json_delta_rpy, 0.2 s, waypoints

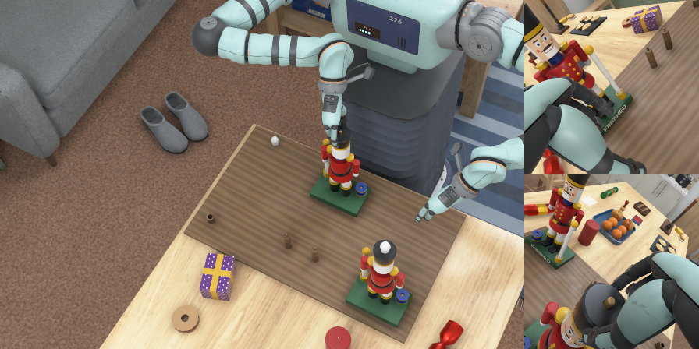R 365 9 295, -3 21 -98, 99 13 -1, 29, tips 12 11 105, 13 67 105, 5 38 53. L 396 261 182, -9 -24 -97, -94 34 0, 41, tips 12 -3 105, 13 -76 106, 6 -36 62. Base. Camera 1242 452 1755, -41 -32 -85, -50 86 -9

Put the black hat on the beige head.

{"right": {"position": {"x": 0.0, "y": -0.1, "z": 0.2}, "grip": 0.43, "thumb": {"thumb_x": -0.2, "thumb_y": -5.1, "thumb_z": 0.0}, "index": {"index_x": 0.0, "index_y": 4.8, "index_z": 0.0}, "middle": {"middle_x": 0.0, "middle_y": -0.5, "middle_z": 0.7}}, "left": {"thumb": {"thumb_x": -0.1, "thumb_y": -0.1, "thumb_z": 0.0}, "index": {"index_x": 0.0, "index_y": -0.2, "index_z": 0.0}, "middle": {"middle_x": 0.0, "middle_y": -0.4, "middle_z": -0.1}}, "base": {"forward": 0.1, "left": 0.2, "turn_left": 0.0}}
